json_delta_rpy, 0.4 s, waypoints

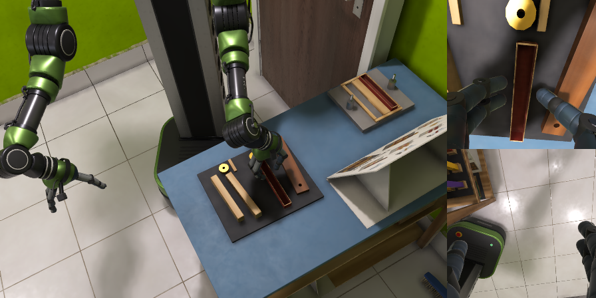R 598 -221 135, 2 0 -100, 45 -89 1, 126, tips 0 -75 146, 12 74 147, -12 74 147. L 472 327 55, 7 2 -100, -46 89 -1, 34, tips 0 26 145, 12 -25 147, -12 -25 147. Base. Camera 1111 340 1122, -55 -12 -82, -5 99 -11

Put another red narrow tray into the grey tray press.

{"right": {"position": {"x": -0.1, "y": 0.4, "z": 0.2}}, "left": {"position": {"x": 0.0, "y": 0.0, "z": -22.0}, "rotation": {"roll": -1.3, "pitch": 3.7, "yaw": -0.1}, "grip": 0.15, "thumb": {"thumb_x": 0.0, "thumb_y": -8.4, "thumb_z": 0.0}, "index": {"index_x": 0.0, "index_y": 8.2, "index_z": 0.0}, "middle": {"middle_x": 0.0, "middle_y": 8.2, "middle_z": 0.0}}, "base": {"forward": -0.3, "left": 0.4, "turn_left": 0.0}}
